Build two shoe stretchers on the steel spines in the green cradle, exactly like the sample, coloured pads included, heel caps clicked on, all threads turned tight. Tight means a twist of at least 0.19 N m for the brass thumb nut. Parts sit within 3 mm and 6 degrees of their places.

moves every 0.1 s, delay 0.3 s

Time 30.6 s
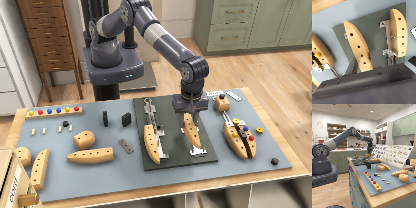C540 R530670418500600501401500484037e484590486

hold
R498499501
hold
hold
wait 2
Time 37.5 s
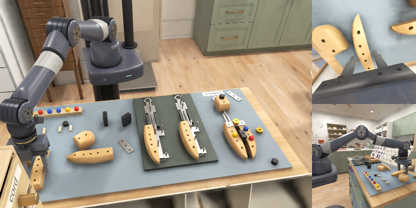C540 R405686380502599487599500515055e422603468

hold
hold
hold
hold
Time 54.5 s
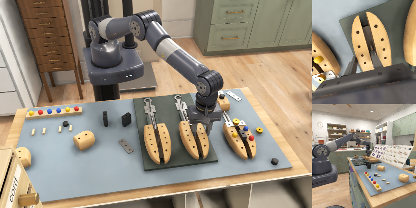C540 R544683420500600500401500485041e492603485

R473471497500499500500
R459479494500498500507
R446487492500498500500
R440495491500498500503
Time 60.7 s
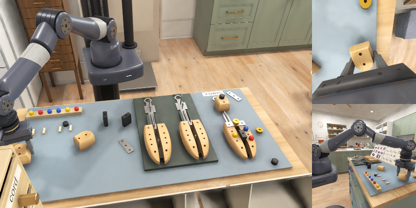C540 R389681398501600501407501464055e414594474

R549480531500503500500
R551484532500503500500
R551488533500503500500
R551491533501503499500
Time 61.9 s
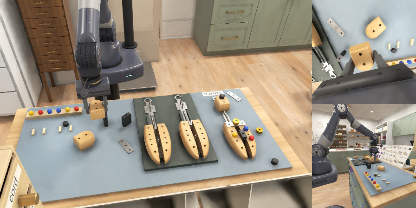C540 R453665436500600500403500477055e445558506

R552500532500503500500
R551500531500503499500
R547502529
R542505527500502499500
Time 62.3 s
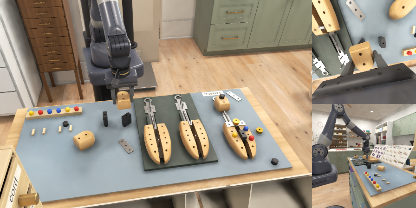C540 R474665449499600500402499481055e451555512

R529508518
R517509510
R506506504501501500500
hold
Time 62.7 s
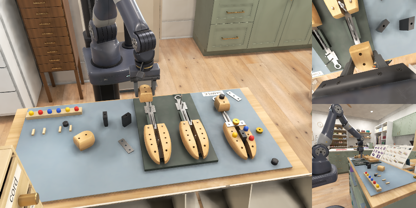C540 R493667461500600500401500484055e458554517

hold
hold
hold
hold
R498500499
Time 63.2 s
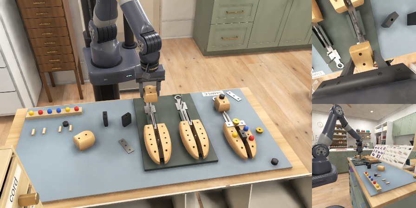C540 R496669462500600501401500485055e461555517

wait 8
R499501500
R499502500500499499500
R499505500
R499507501
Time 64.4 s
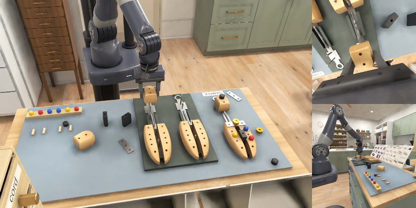C540 R496670462500600501401500485055e461555516

R499511501
R499515500
R499517500
R499518500
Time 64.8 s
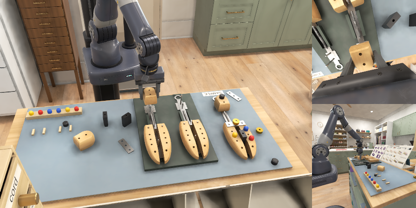C540 R496672462500600501401501484055e462556515

R499518501
R499517501
R499509500
R499502500
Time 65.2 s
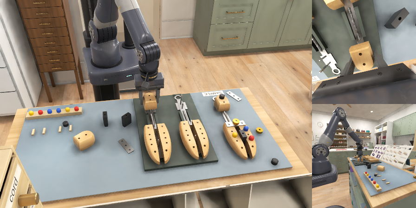C540 R496680462500600501401500484055e465559510

hold
hold
R500500500500500500511
hold
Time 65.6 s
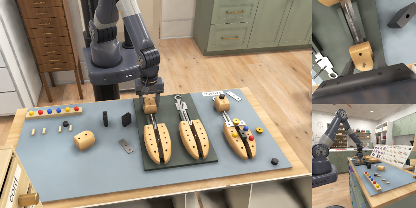C540 R496684462500600501401500484055e466560509

hold
hold
hold
hold
R499490501
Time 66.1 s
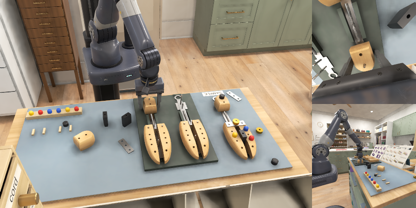C540 R496684462500600501401500484066e466561508

R499479501
R499468501
R497463500500501500497
R490464500500502500500
R480470499500504500494
R465478497500508500500
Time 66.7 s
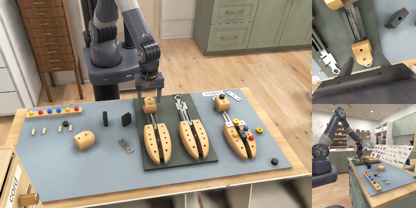C540 R496674462500600501401500484066e461556515

R452486496500511500493
R444493496500513500500
R440497495500514500494
R440500495500514501500
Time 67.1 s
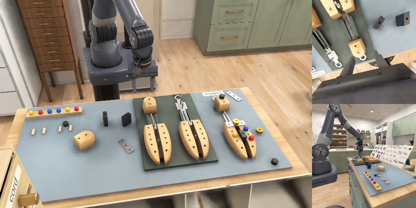C540 R485662461501600500400501493054e453551522

R439501495500514501493
R439500495500514501500
R439500495500514501493
R439500495500514501500
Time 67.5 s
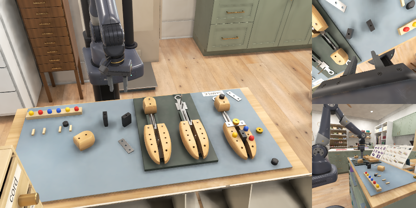C540 R459661459501600500401501514041e444550524

R439501495500514501494
R439502494500514501500
R439505494500514501500
R441511495500514501500
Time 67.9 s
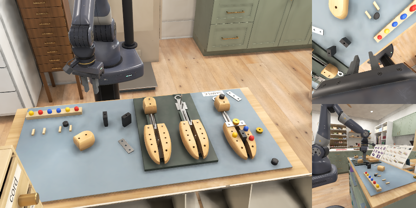C540 R436661457501600500405501532031e438550524

R443517495500514501500
R453524496500511501500
R463529496500508501500
R477528498500505500500
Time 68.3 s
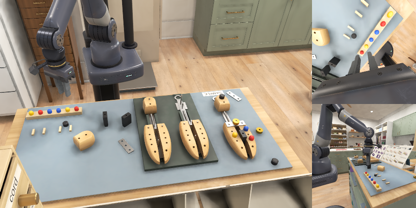C540 R407665455501600500416501554024e427553517

R490520499
R497510500499501501500
R500503500
hold
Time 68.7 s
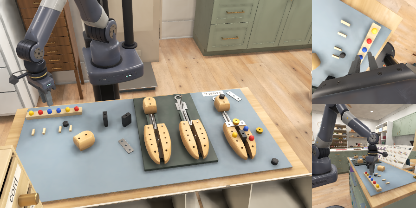C540 R394675454501600501422500562024e420558510

hold
hold
hold
hold
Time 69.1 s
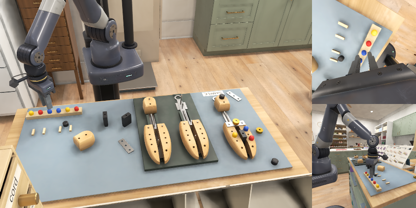C540 R393678454500600500422500563024e419559508

R501500501
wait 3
R500507500
R500515500
R500518501
R500516501
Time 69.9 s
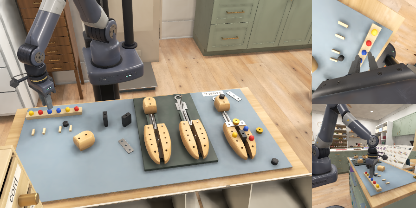C540 R393678454500600500422500563024e419559508

R500509500500500500500
hold
hold
R500500501500500500486
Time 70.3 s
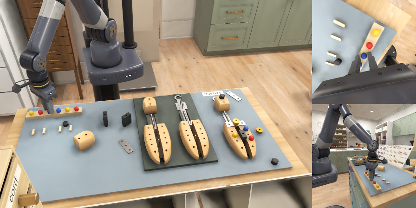C540 R393685454500600500422500563024e417561504

hold
hold
hold
hold
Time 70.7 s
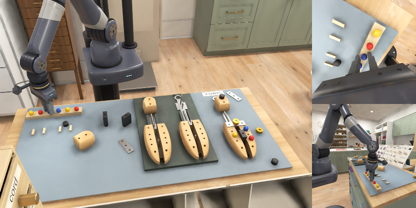C540 R393685454501600500422500563018e417562504

hold
R501488500
R501477500
R505468500500498500500
R511465497500497500500
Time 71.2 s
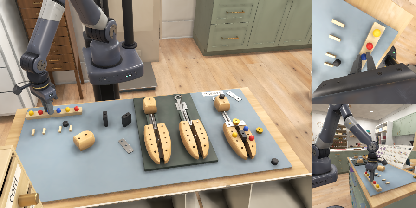C540 R393685454501600501422500563017e417562504

R527464492500493500500
R542470488501489500500
R553478484500486500500
R559486482500484499500
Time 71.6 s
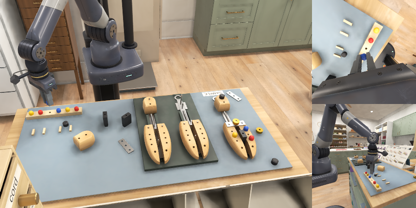C540 R397671453500600500420500560017e421557511

R561493482500483499500
R562498482500483499500
R562500482500483499500
R563500481500483499500
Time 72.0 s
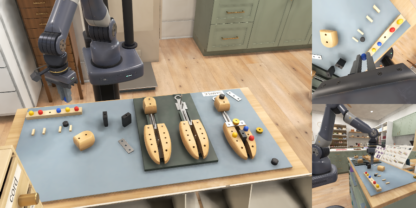C540 R420662445500600501409500541017e431554514

R561500481500484499500
R561500482499483500500
R562500482499483500500
R560500482500484499500
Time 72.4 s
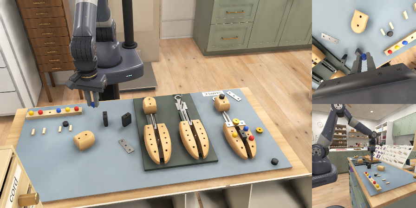C540 R451662436500600501401500514017e444557507

R560500481500483499500
R561500481500483499500
R561500482500483499500
R558503483500484499500
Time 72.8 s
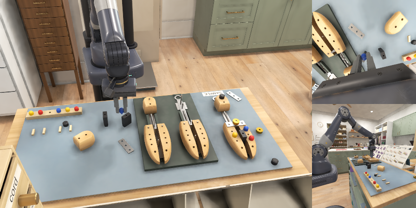C540 R477662427500600501401500488017e455563499

R552511485499486500500
R542519488499489500500
R525521492499493499500
R510518496500497499500
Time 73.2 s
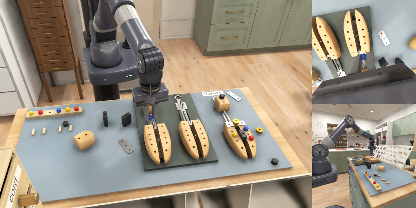C540 R503665420499600501406500465017e469575491

R502510499
hold
hold
hold
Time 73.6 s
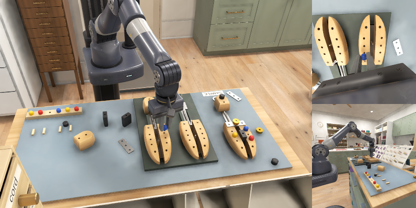C540 R510672417500600501409500459017e473581487

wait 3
R498499501
R497499501
hold
hold
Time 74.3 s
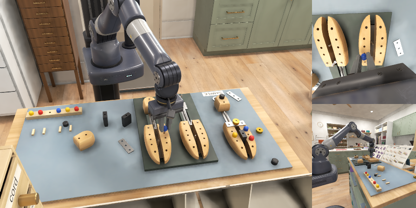C540 R510673417500600501409500459017e473581487

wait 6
R499500501499500500500
R499502500
R500504500
R500506500
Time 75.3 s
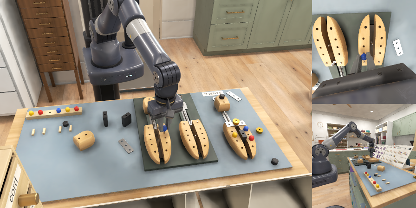C540 R510673417500600501409500459017e473581487

R499507501
R499508501
R499505501
hold
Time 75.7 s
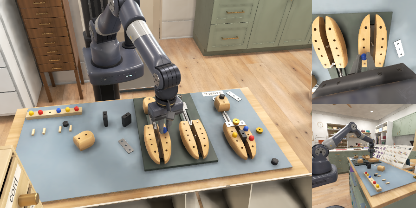C540 R510675417500600500409500459017e474582486

hold
hold
R499499501500500500510
hold
hold
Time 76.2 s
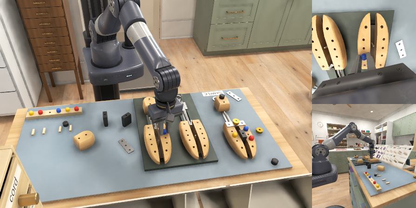C540 R510677417500600500409500459017e474583486

hold
hold
hold
R499489500
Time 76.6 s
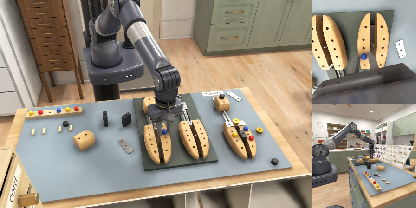C540 R510677417500600500409500459027e474582486

R497478501
R490470503500502500500
R481470505500504500500
R466476509500507500500
R452484512500511500500
R441491514500513500500
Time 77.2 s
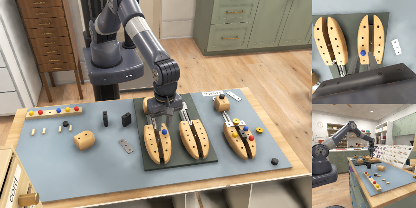C540 R508669418500600500408500460027e472579488

R437497516500514500500
R437499516500514500500
R437499516500514500500
R437499516500514500500
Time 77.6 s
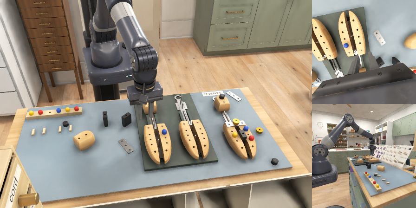C540 R489662422500600500403500474027e461568495

R437500516500514500497
R437500516501514501500
R438499516501514501500
R436499516500515501500
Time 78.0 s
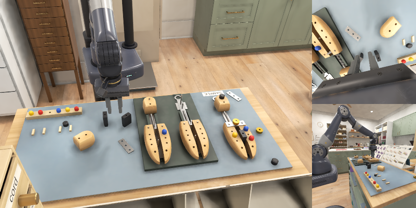C540 R462662429501600500400501495027e448560502

R437499515500514500500
R439500515500514500500
R438500515500514501500
R437500516500514501500
